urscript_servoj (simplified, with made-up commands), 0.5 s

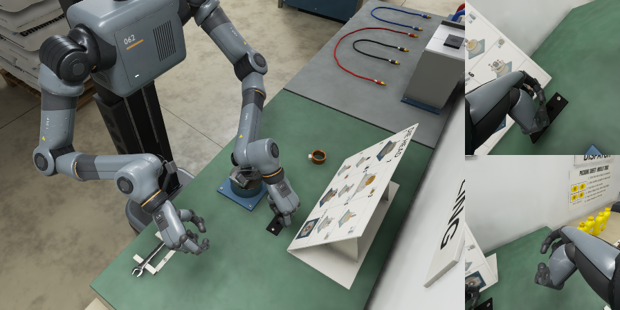R joints -7 32 -8 124 8 -57 87, 571 -283 183, 51 50 -70, 71 -70 1, 9, tips 17 28 108, 26 64 109, 6 44 75, -13 40 66. L joints 47 16 -64 72 19 -58 57, 643 -46 36, 1 1 -100, -97 23 0, 1, tips 17 -32 107, 25 -57 109, 6 -44 65, -13 -41 58. Torso joints 727. Base. Camera 871 -518 918, -43 49 -76, 78 63 -3
right: servoj([-0.1179, 0.5580, -0.1463, 2.1593, 0.1391, -0.9923, 1.5144])
right: rq_move(231)
right: set_thumb([0.017, 0.028, 0.108])
right: set_index([0.026, 0.064, 0.109])
right: set_middle([0.006, 0.044, 0.075])
right: set_ring([-0.013, 0.040, 0.066])
left: servoj([0.8280, 0.2835, -1.1180, 1.2511, 0.3234, -1.0115, 0.9988])
left: rq_move(251)
left: set_thumb([0.017, -0.032, 0.107])
left: set_index([0.025, -0.057, 0.109])
left: set_middle([0.006, -0.044, 0.065])
left: set_ring([-0.013, -0.041, 0.058])
set_torso([0.727])
set_base([0.000, 0.000, 0.0000])

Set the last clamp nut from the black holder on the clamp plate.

right: servoj([-0.1179, 0.5583, -0.1461, 2.1606, 0.1391, -0.9935, 1.5145])
right: rq_move(232)
right: set_index([0.025, 0.064, 0.109])
right: set_middle([0.006, 0.044, 0.074])
left: servoj([0.7566, 0.3733, -1.0918, 1.4999, 0.2462, -1.2169, 1.1432])
left: rq_move(255)
left: set_thumb([0.018, -0.036, 0.106])
left: set_index([0.025, -0.054, 0.107])
set_base([0.000, 0.000, -0.0001])
